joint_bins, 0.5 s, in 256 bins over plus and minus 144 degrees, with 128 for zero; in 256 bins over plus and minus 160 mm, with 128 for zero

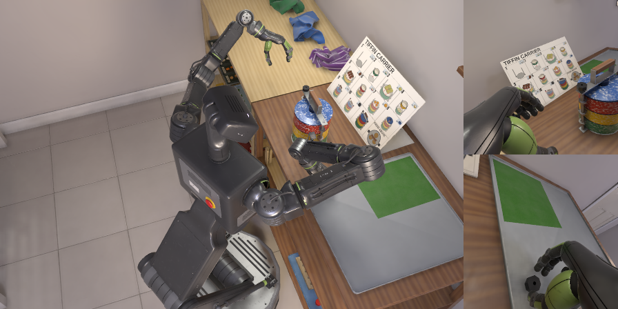R joints 108 25 -125 126 78 -95 165, 371 -178 854, -1 -1 -100, 40 -92 0, 31, tips 15 25 125, 23 71 126, 6 71 125, -10 40 66, -21 40 59. L joints 76 41 -33 58 97 -90 -19, 587 280 1069, -14 -44 -89, -77 62 -18, 60, tips 15 -9 125, 21 -85 125, 4 -84 125, -12 -85 122, -27 -87 109. Torso joints 368. Base. Camera -470 -662 2286, 38 47 -80, 74 -67 -4

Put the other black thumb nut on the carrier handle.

127 128 127 127 127 128 129 19 128 133 127 128 123 128 128 122 128 128 128 128 128 128 128 128 128 128 128 128 128 128 160 128 128 128 128 128 128 128 128 128 128 128 128 128 128 128 128 128 128 128
